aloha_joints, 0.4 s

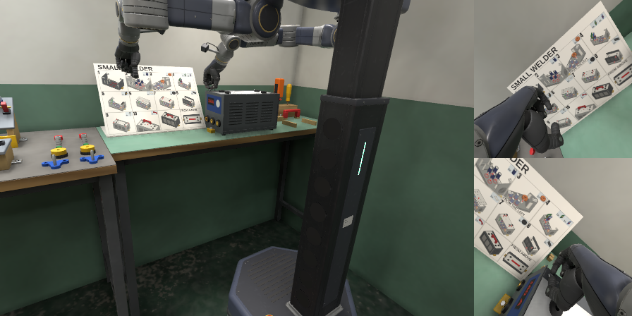R joints -6 93 -98 78 57 -77 85, 509 125 995, 1 0 -100, 100 9 1, 0, tips 17 35 107, 20 53 108, 7 44 67, -10 41 60, -22 40 54. L joints 88 89 -84 91 90 -59 -2, 483 454 1037, 0 0 -100, -100 8 0, 16, tips 17 -25 106, 17 -69 107, 7 -43 74, -10 -41 66, -21 -39 60. Torso joints 603. Base. Camera -550 689 1104, 78 -53 -34, -55 -83 5
[1.537, 1.550, -1.468, 1.584, 1.577, -1.024, -0.042, 0.17, 0.017, -0.025, 0.106, 0.017, -0.069, 0.107, 0.007, -0.043, 0.074, -0.010, -0.041, 0.066, -0.021, -0.039, 0.060, -0.101, 1.622, -1.709, 1.368, 0.992, -1.352, 1.491, 0.00, 0.017, 0.035, 0.107, 0.020, 0.053, 0.108, 0.007, 0.044, 0.067, -0.010, 0.041, 0.060, -0.022, 0.040, 0.054, 0.603, 0.000, 0.000, 0.000]

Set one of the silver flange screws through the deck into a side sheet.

[1.537, 1.550, -1.468, 1.584, 1.578, -1.024, -0.042, 0.17, 0.017, -0.025, 0.106, 0.017, -0.069, 0.107, 0.007, -0.043, 0.074, -0.010, -0.041, 0.065, -0.021, -0.039, 0.060, -0.102, 1.621, -1.710, 1.367, 0.991, -1.352, 1.493, 0.06, 0.017, 0.029, 0.107, 0.019, 0.061, 0.108, 0.007, 0.044, 0.068, -0.010, 0.041, 0.061, -0.022, 0.040, 0.055, 0.603, 0.000, 0.000, 0.000]
